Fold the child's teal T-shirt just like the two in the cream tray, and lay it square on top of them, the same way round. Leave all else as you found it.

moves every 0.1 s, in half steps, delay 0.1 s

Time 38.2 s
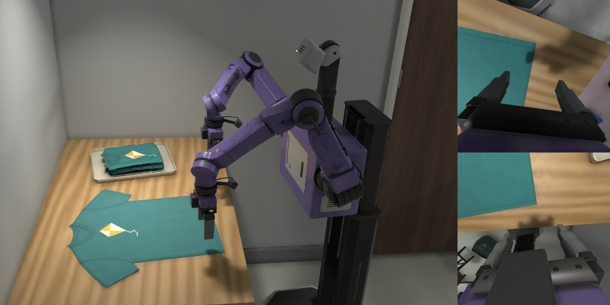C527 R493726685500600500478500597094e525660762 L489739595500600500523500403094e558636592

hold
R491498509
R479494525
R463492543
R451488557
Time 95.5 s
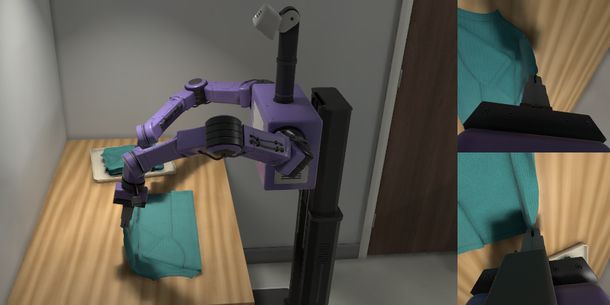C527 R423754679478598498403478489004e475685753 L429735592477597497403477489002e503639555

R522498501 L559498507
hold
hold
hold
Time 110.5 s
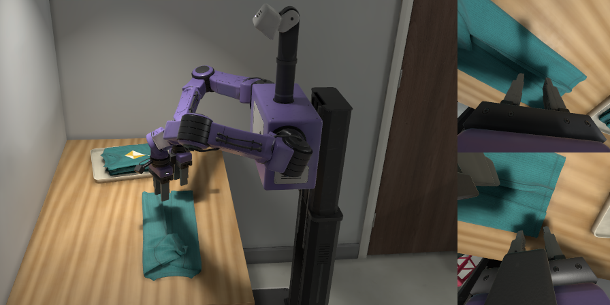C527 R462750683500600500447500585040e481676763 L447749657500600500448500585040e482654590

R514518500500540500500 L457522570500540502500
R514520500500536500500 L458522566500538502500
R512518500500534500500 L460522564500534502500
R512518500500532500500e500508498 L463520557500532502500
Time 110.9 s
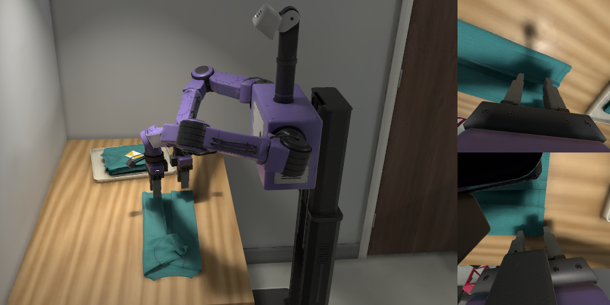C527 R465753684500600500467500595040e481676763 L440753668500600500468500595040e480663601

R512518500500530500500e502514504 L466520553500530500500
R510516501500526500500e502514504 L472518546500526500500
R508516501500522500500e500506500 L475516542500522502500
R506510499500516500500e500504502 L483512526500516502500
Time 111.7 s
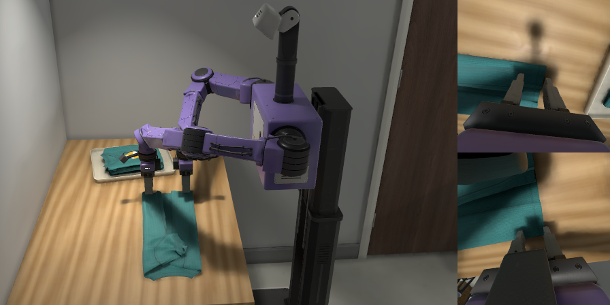C527 R467757684500600500489500599040e481678763 L433757679500600500489500599040e481675616

hold
R499512496 L500512498
R499524492 L499522494
R499532492 L499532494
R499534494 L499534494
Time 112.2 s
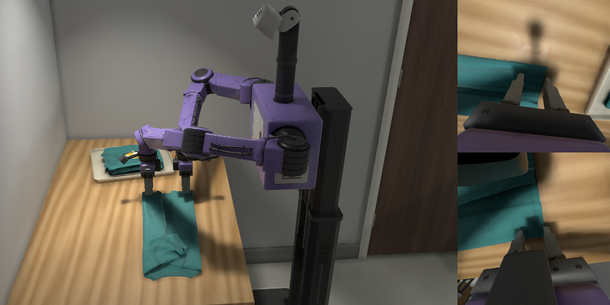C527 R467758683500600500489500599040e480679762 L433758679500600500489500599040e481676616

R500530498 L500530498
R502526500 L500526500
R502520500 L502520500
R502514500 L500514500
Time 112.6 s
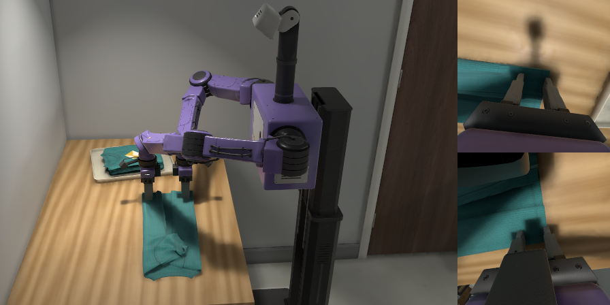C527 R467764683500600500489500599040e479681761 L433763678500600500489500599040e482679617

R500510500 L500510500
hold
L500506500
hold
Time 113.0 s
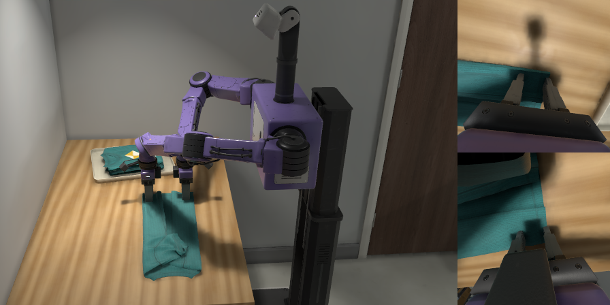C527 R467765683499600500489500599040e479682761 L433765678500600500489500599040e482680618

hold
R500504500500500498497 L500504500500500500497
hold
R500504500500500498497 L500504498500500500497
hold
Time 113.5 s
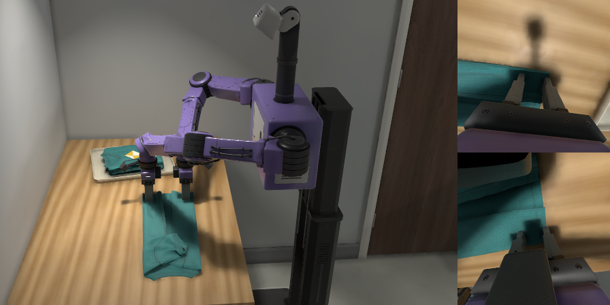C527 R467765683500600500488500599037e479682760 L433765679500600500489500599038e482680618

R500504500500500500497 L500504498500500500497
hold
R500504500500500500497 L498504500500500498497
hold
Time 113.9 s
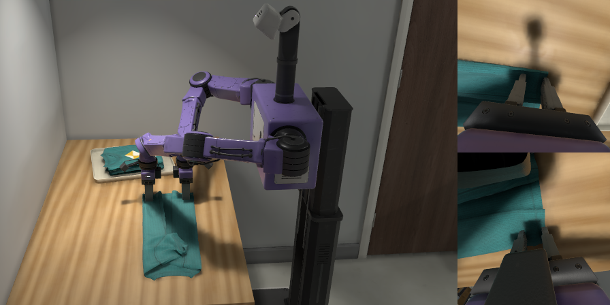C527 R467765683500600500488500599033e479682760 L433765678499600500489500599032e482680617

R498504500498500500497 L500504500500500500497
L500504498500500500500
R500504500500500500497 L500504498500500500497
hold
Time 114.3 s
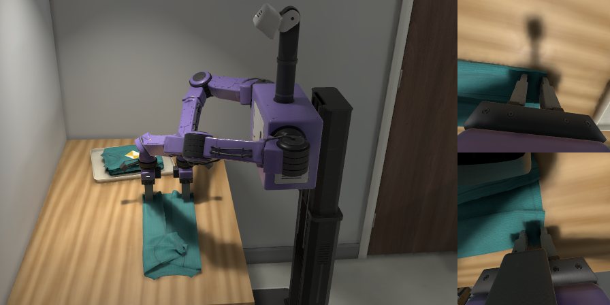C527 R467765683499600500488500599028e479682761 L433765678500600500489500599027e482680617

R500504500500500498497 L500504500500500500497
hold
R500504500500500498497 L500504500500500500497
hold
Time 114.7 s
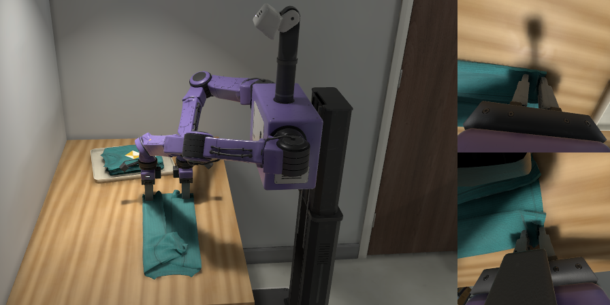C527 R467765682500600500488500599023e479681761 L433765678500600500489500599023e482680617

R500504500500502500497 L498504498500500500497
hold
R500504502500500500497 L500504498500500500497
hold
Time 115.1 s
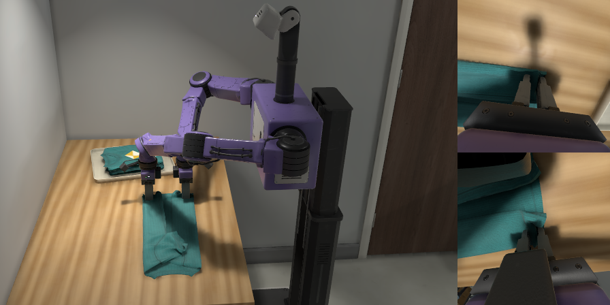C527 R467765682500600500489500599019e479681760 L433765678499600501489499599018e482680617

R498506502500500500497 L500504500498500498497
hold
R500504500500500500497 L500504500500500500497
L500504500500500500500
